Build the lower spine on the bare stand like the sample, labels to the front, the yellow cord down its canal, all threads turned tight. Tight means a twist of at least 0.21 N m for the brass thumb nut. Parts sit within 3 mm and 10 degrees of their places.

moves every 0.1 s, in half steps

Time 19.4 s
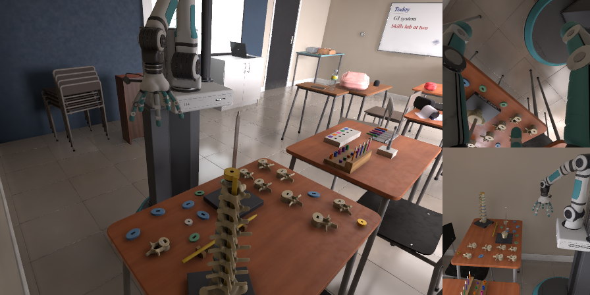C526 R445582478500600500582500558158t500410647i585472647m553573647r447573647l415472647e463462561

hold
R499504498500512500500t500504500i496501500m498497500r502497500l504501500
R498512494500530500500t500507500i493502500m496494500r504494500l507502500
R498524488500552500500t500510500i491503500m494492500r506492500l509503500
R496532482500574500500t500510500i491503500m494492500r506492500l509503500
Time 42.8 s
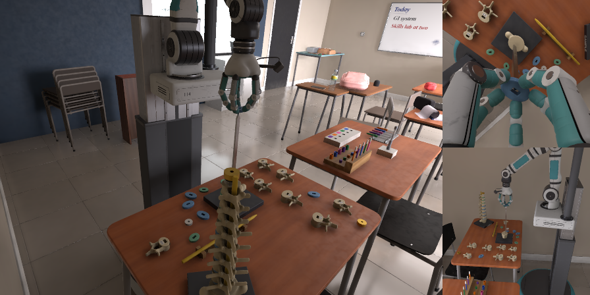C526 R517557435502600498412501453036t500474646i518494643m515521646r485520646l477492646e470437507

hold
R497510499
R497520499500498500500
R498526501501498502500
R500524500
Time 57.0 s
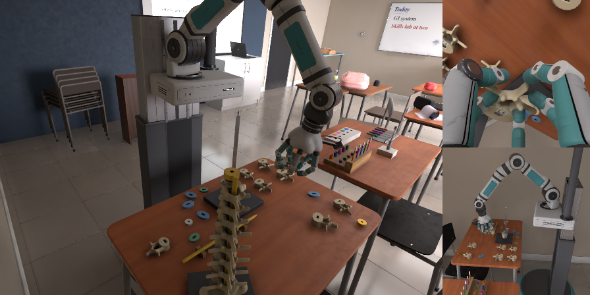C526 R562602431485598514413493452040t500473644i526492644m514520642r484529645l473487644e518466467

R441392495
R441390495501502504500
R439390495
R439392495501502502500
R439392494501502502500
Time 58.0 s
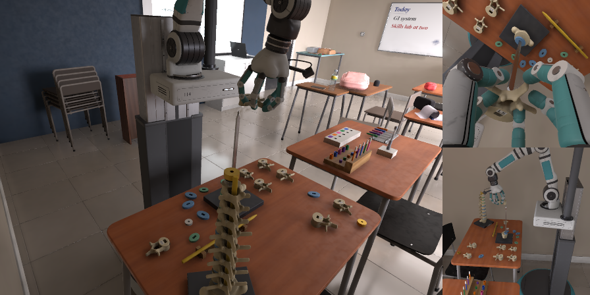C526 R527552428483598514411491455040t500473644i526492644m514520642r484529645l473487644e483441490

R476522498501500502500
R493528498
R497518499
R498510501
R499508503
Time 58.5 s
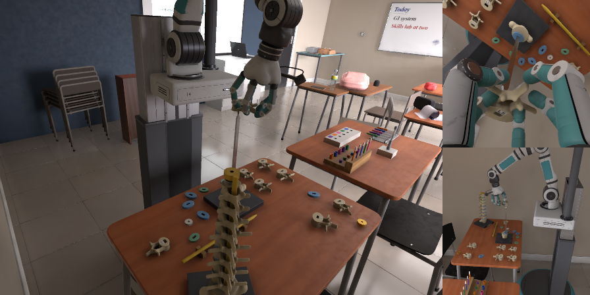C526 R524557428482597515411490455040t500473644i526492644m514520642r484529645l473487644e484441488

R496506501
R496502501
R496500501
hold
hold
hold
R498498501
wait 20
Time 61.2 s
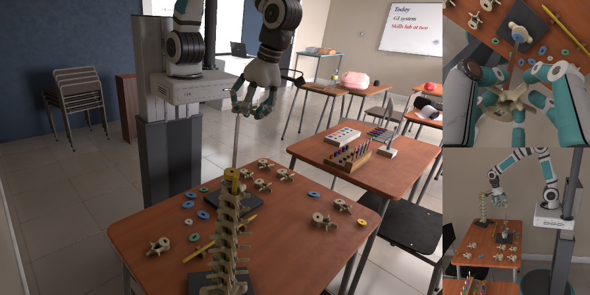C526 R524558428482597515411490455040t500473644i526492644m514520642r484529645l473487644e484441487

R496508501
R496520501
R498524501
R498526501
R496538501
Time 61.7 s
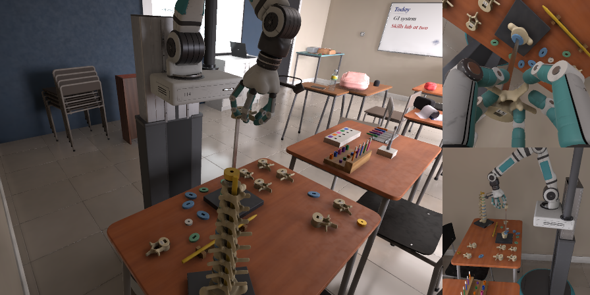C526 R524562428482597515411490455040t500473644i526492644m514520642r484529645l473487644e486442485

R496554501500500500500
R498574501
R498588501
R498594501
R496594501
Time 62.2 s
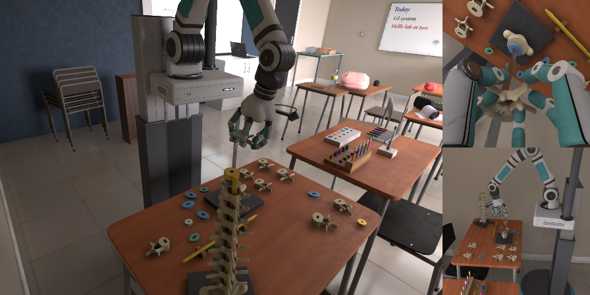C526 R524584428482597515411490455041t500473644i526492644m514520642r484529645l473487644e494448474

R496596501
R498596501
R498594501
R498592501
R496580501
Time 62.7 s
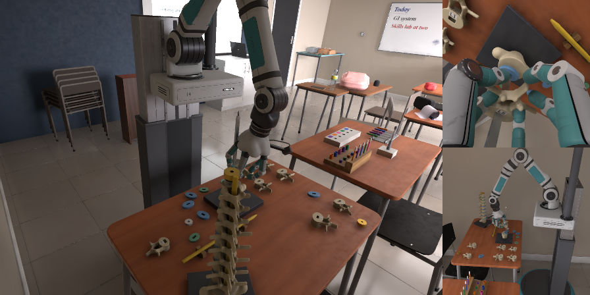C526 R524610428482597515411490455040t500473644i526492644m514520642r485529645l473487644e505461460

R498566501
R498548501
R498532501r501493498l505505498
R499514498t500497500i502499500m503503501r499496499l501504499
R501504497t500490502i509497502m507510503r495502501l493501501
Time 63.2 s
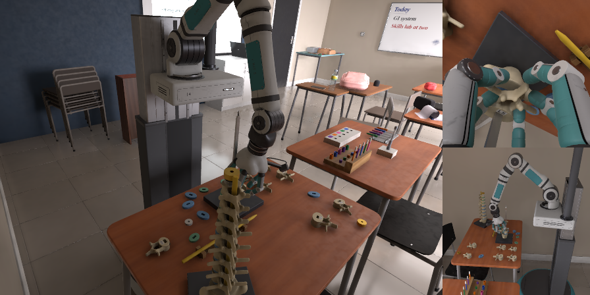C526 R524622428482597515411490455041t500472644i526492644m515520643r484529645l473487644e509470454

R502498495t500485503i514495503m510514504r492506502l487499502
R502498495i513496503r491506502l487500502
R502498495r493504501l490500501
R502498495r497502500l496500500
R503498497r499500500
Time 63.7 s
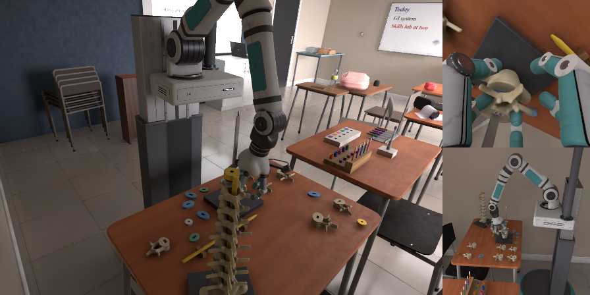C526 R526622426482597515411490455069t500457647i540487647m524534646r475535647l459487646e510470454

R503498497m501501500
hold
hold
hold
R498478501
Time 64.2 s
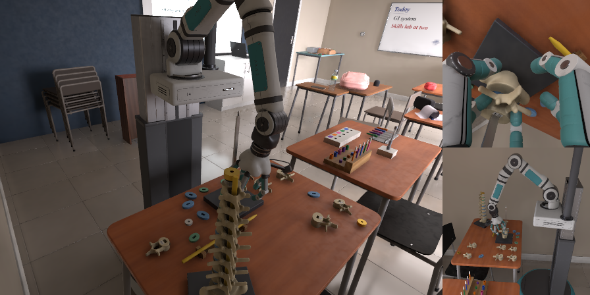C526 R526622426482597515411490455070t500457647i540487647m525535647r475535647l459487646e510470453

R501460497
R515452482
R535452471501492497500t500502500i498500500m499499500r501499500l501500500
R557452487504462492500t500505500i495501500m497496500r503496500l504501500
R575454515508434487500t500505500
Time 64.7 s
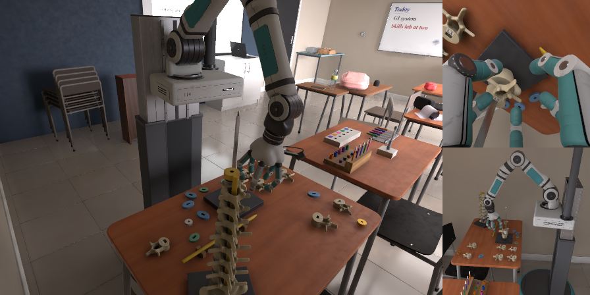C526 R536610422483598513421495439064t500460647i538488647m524533647r476533647l460487646e509465458

R581462533509418482500t500504500m497496500r503496500l504501500
R583474537508412480500i498501499m499499499r501499499l501500500
R581488538507410483500t500505498i493502498m496495498r504495498l506502499
R581502540505410484500t500500499i499500500m500499500r500499500l502501500
R583516539503410484500t500499500m500500501r500500501
